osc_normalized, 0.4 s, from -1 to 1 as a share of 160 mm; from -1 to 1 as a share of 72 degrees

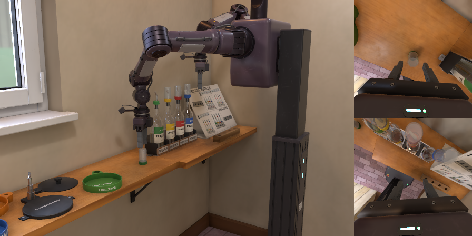R 379 -72 311, 1 0 -100, 53 -85 0, 54. L 434 327 93, 0 0 -100, 38 -93 0, 54. Base. Camera -502 1476 496, 54 -82 -19, -84 -55 0

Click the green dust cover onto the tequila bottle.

[-0.064, -0.135, -0.048, 0.000, 0.000, 0.000, 0.02, 0.002, -0.002, 0.000, 0.000, 0.000, 0.000, 0.03, 0.000, 0.000, 0.000]
